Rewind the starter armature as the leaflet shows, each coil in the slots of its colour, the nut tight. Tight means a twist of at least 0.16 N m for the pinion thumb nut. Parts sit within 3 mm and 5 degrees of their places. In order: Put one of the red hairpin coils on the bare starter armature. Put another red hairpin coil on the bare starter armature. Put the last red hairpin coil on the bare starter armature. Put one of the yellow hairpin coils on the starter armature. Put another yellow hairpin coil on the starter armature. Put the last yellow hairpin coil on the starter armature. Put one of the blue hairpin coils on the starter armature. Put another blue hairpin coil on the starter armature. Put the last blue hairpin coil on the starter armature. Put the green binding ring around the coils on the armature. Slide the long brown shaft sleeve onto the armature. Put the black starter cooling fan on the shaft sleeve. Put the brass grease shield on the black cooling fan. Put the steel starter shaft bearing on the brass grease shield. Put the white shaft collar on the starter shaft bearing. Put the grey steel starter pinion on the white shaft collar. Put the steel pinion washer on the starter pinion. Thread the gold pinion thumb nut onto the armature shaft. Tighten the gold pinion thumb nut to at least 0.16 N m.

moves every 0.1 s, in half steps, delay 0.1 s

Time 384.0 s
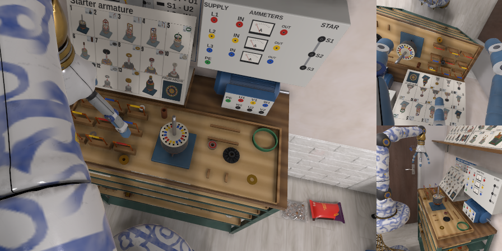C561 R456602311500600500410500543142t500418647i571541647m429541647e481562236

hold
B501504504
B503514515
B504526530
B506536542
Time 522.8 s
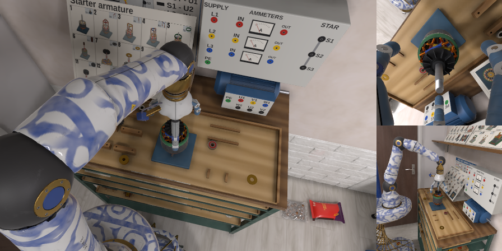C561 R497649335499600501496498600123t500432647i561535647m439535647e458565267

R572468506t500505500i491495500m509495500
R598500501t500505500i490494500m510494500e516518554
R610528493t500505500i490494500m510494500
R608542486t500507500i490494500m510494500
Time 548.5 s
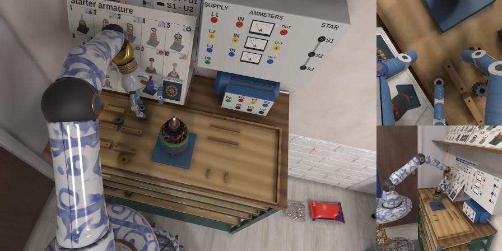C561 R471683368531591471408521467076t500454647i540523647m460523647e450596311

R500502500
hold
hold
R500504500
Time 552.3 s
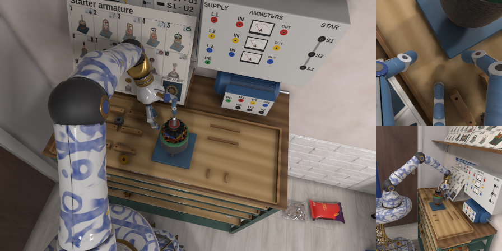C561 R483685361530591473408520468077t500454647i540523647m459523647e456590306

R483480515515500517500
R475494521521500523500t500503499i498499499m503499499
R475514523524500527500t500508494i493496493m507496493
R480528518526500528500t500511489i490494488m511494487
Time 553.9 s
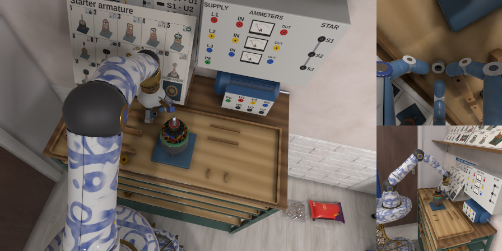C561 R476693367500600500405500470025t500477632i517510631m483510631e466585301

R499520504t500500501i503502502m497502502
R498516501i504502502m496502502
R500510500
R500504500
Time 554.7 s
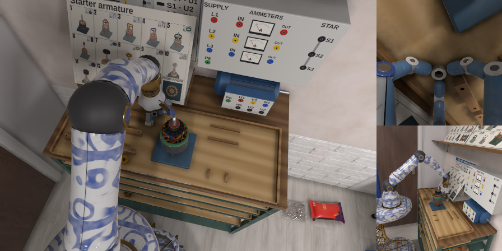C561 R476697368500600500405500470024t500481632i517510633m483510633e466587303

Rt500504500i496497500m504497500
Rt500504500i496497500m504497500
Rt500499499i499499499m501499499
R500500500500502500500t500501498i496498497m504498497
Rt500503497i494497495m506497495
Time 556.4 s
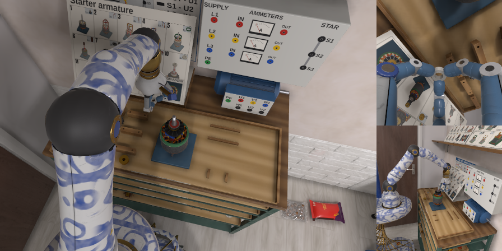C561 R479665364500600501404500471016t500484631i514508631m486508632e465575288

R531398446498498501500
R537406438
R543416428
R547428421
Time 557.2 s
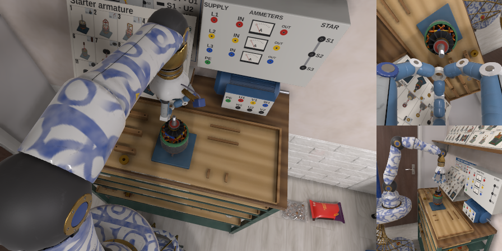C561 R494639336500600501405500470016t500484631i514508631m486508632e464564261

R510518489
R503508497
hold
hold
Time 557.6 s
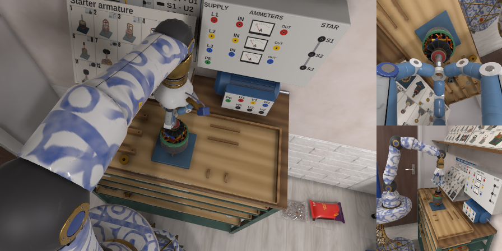C561 R495641335500600500405500470016t500484631i514508631m486508632e464564261

hold
R500504500502500499500
R500508500504500499500
R501510498504500499500i495497497m506496496
R501512498
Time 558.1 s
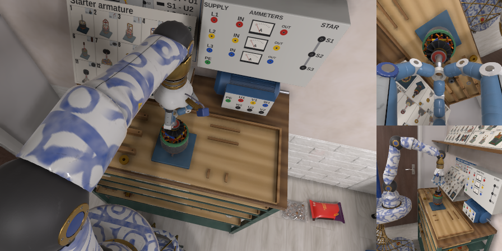C561 R495642335500600502405501470016t500484631i514508631m486508632e464563260

R500512500
R501510502
R500508500
R500506500
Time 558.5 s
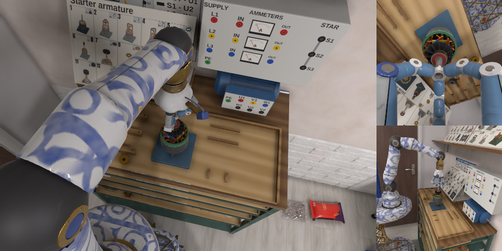C561 R496645335500600502405501470016t500484631i514508631m486508632e464564261

hold
hold
R500512500
R500524500
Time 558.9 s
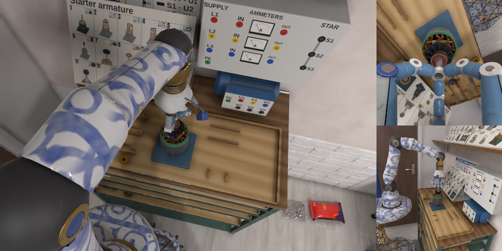C561 R496646335500600502405501470016t500484631i514508631m486508632e464564261

R500532500
R500532500502500499500
R499526498
R500516500
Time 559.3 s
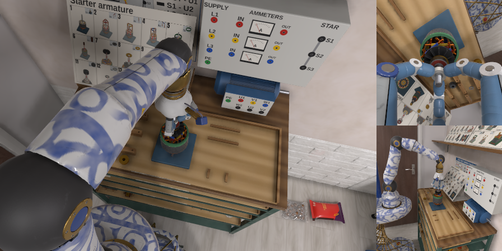C561 R496652335500600503405501470016t500484631i514508631m486508632e464564262

R500508500
R500504500t500503498i496498498m504497497
Rt500501499i499499499m502499499
Rt500499500i501500500m499500500
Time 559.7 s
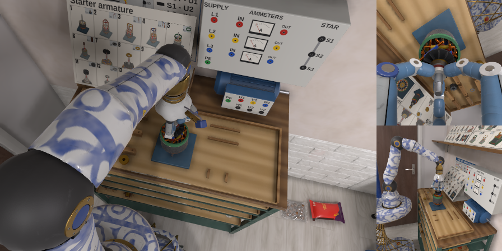C561 R496654335501600503405501470017t500483631i514508631m486508632e465564263

Rt500499500i501501500m499501500
Rt500498500i501501500m498501500
Ri501501500
hold
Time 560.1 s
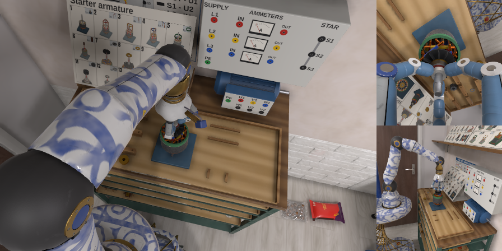C561 R496654335501600503405501470021t500481632i516509632m484509632e465564263

Rt500499500i501501500m499501500
Ri501501500
Rt500499501i501501501
hold
Rm499501501
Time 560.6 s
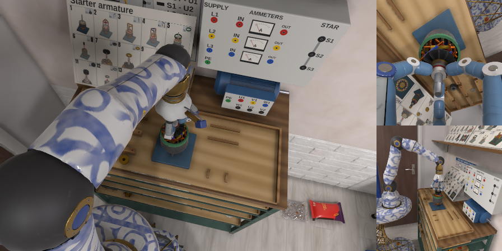C561 R496654335501600503405501470024t500480632i517510632m483510632e465564263

Ri501500500
R500498500t500497500i503502500m498502500
R500482500t500492500i509505500m493504500
R500462500t500487502i512507503m489506503
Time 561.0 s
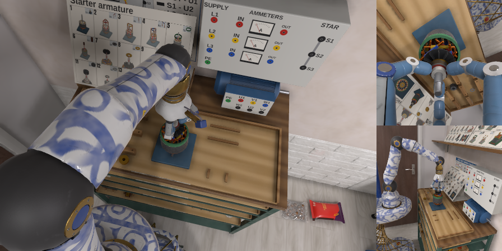C561 R496653335501600503405501470031t500476633i520512632m480512632e464564262

R493446504499498498500t500487507i514508510m485508510
R478444512497496497500t500485513i512507512m487507512
R447474527494492491500t500488511i510506510m489506510
R420512542492486486500i506504505m494504505
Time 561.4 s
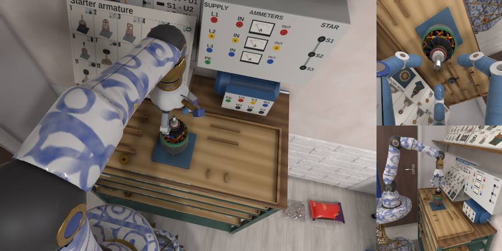C561 R491643337504600501406504467068t500458645i537521644m463521645e463564261

R404542551490480480500m497502502
R406556550488478478500
R409564547486478477500t500498499e470526574
R414570544486476477500t500499500
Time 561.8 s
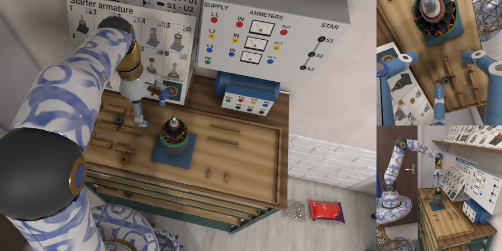C561 R472654348519598494413514453075t500455646i539523646m460523647e459567274

R418578541486476477500t500499500
R429584538486480479500
R444586530488484485500
R458582522491486488500
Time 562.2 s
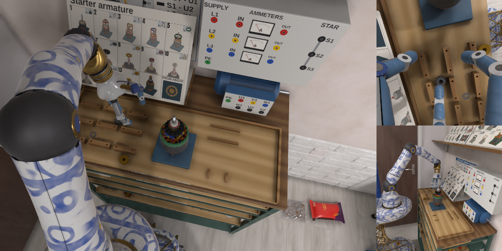C561 R457671355535593487423520439076t500454646i539523646m460523647e450577292

R476564511494490493500
R489544505497494495500
R498522501
hold
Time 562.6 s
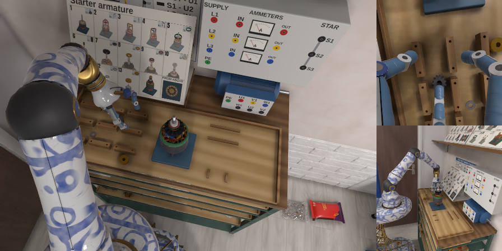C561 R454681357540590485427521434076t500454646i539523646m460523647e447583299

hold
hold
R500500500
R500504500
R498508501
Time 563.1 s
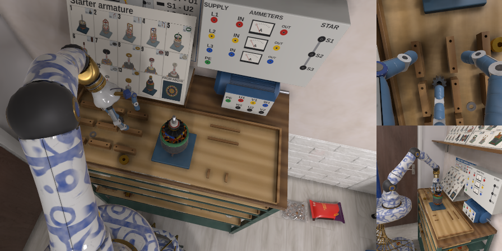C561 R454681357540591485427521435076t500454646i539523646m460523647e447583299

R498510499
R498512499
R500512500
R500510500
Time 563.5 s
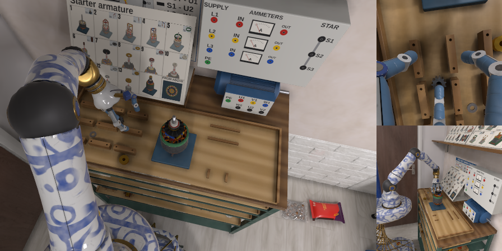C561 R454683357540591485427521435076t500454646i539523646m460523647e447584299

R500508500
R500508500
R502498499
hold
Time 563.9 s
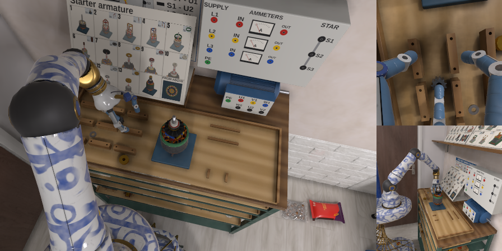C561 R453685357539591486427521435074t500454646i539523646m463522646e447584300

Rm498501500
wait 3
R500500500
R501504502
R504504501
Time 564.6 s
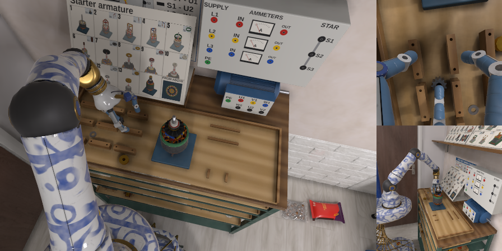C561 R454684357540591485427521435075t500454646i539523646m461523646e447584300

R512504499
R520502497
R528502495m498500501
R533500493m499500501
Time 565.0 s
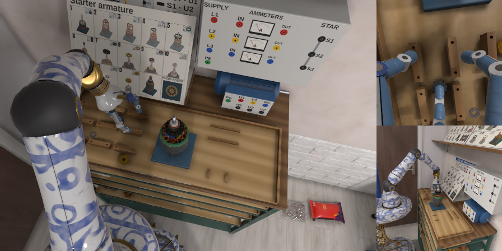C561 R457685356540591486427521434076t500454646i539523646m460523646e448584299

R539502492
R543502491
R547502490
R549502489
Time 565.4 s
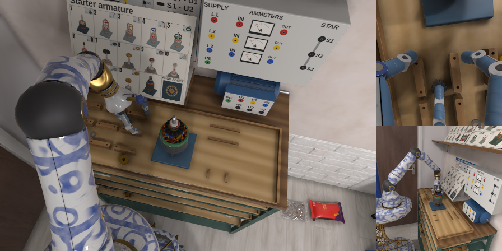C561 R466685355539591486427521435075t500454646i539523646m460523647e452582298

R549502489
R545502490
R543502491m499501500
R537502492
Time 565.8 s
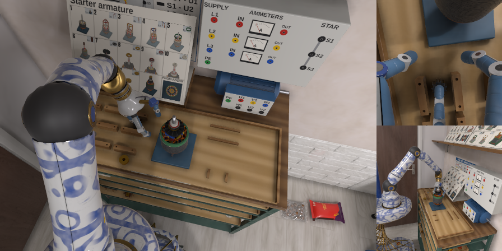C561 R474685353539591486427521435075t500454646i539523646m461523647e456580296

R529502492
R517502495m498500501
R510502497
hold
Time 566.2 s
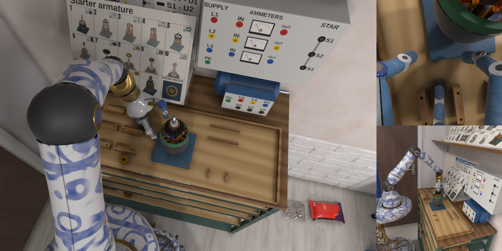C561 R479685351539591486427521435076t500454646i539523646m460523646e457580295

hold
hold
R500492500500500500500
R498480501501498502500
R489472505501494510500m500499500
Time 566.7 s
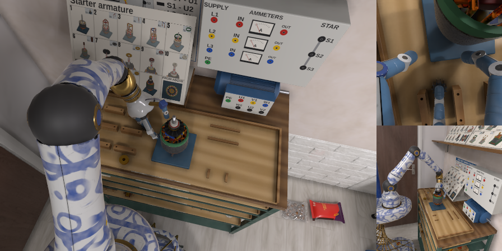C561 R479683351538591486428521434077t500454646i539523646m459523647e458579294

R479474508502488522500m501500499
R470492510505482534500
R466514511507476542500t500503499i498498499m503499499
R473532509509476541500t500508494i493496493m507496494
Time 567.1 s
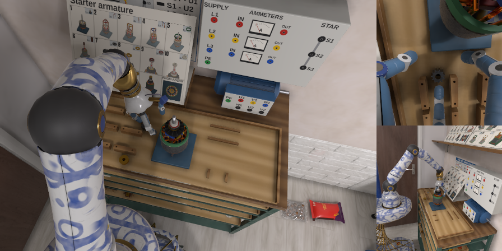C561 R474681353523597491432510428076t500454646i539523646m460523646e463576290

R485540506509478535500t500511490i489493487m510494489
R493536504509486525500t500512488i490494488m511494488
R497524503507492517500t500510492i492495493m510495492
R498514501i497498498m503498496
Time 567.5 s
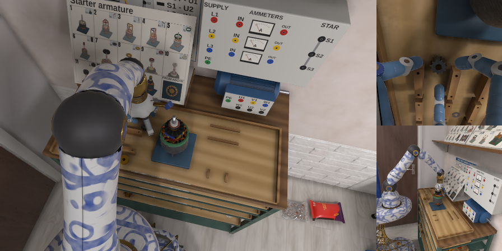C561 R470688355503600499441501419048t500468635i527516634m472516635e470577290

Rt500503499i497498500m502499499
Rt500499503i498499499m503498499
Rt500496504i494497498m507496498
Rt500497500i499500500m501499500
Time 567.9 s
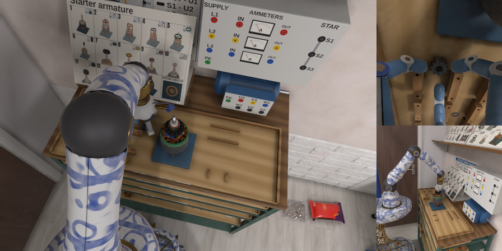C561 R470690355501600500442500419039t500470636i523513632m477513632e470577290

Rt500503497
R498508499501498502500
R496518499
R496524499
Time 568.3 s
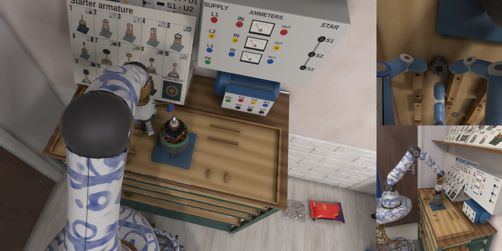C561 R470691355500600500442500418038t500472633i523513633m477513632e471578291

R496524501
R498518501
R500512500
hold
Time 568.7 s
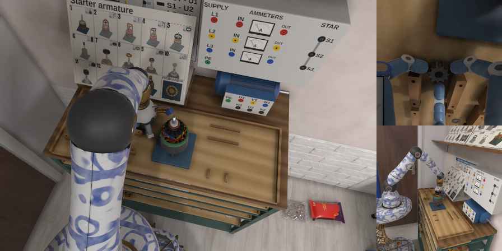C561 R469695355500600500442500418038t500473633i523514633m477513633e471580293

hold
hold
Rt500505500i496497500m504498500
hold
Rt500504500i496497500m504498500
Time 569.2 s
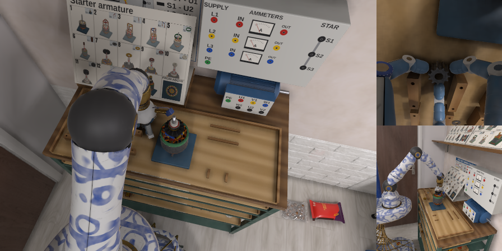C561 R469696355500600500442500418031t500477633i520512633m479512633e471580293

Rt500503500i495497500m504498500
Rt500498500i499500500m504498500
Rt500499499i498499499m501499499
Rt500502498i496498497m503498498
Rt500504498i495497497m504498497
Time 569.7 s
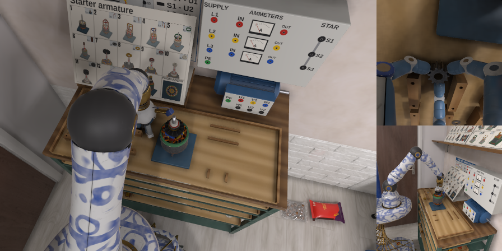C561 R469695355500600500442500418028t500476633i519511633m482511633e471580293

hold
Rt500504499i495496498m504497498
Rt500504498
hold
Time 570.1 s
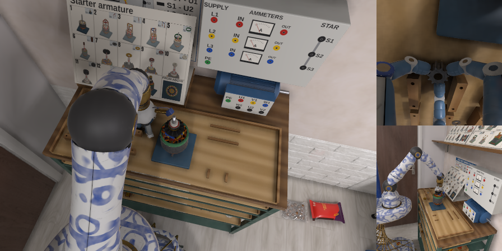C561 R469696355500600500442500418026t500477633i517510633m483510632e471580293

Ri496496497
R500486500
R500464500
R503434497500504500500
